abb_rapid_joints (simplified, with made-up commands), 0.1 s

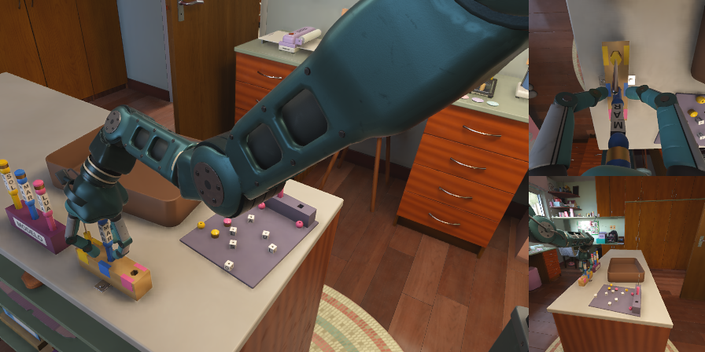R joints 29 34 52 39 -76 101, 551 -185 84, 0 0 -100, -73 -69 0, 31, tips 0 -24 152, 21 12 152, -20 12 152. Torso joints 792. Base. Camera 158 244 614, 20 -80 -56, -96 -28 6
MoveAbsJ [29.1,34.4,51.5,39.1,-75.6,100.9], v10, fine, tool0;
g_MoveTo 30.6;
Set_thumb [0.0,-23.7,152.4];
Set_index [20.7,11.9,152.0];
Set_middle [-20.1,11.6,151.9];
Set_torso [792.3];
Set_base [0.0,0.0,0.0];

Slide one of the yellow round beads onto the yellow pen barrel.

MoveAbsJ [29.1,33.3,59.0,38.3,-80.6,105.0], v300, fine, tool0;
g_MoveTo 31.3;
Set_thumb [0.0,-23.1,151.9];
Set_index [21.0,11.7,152.1];
Set_middle [-20.3,11.9,151.9];
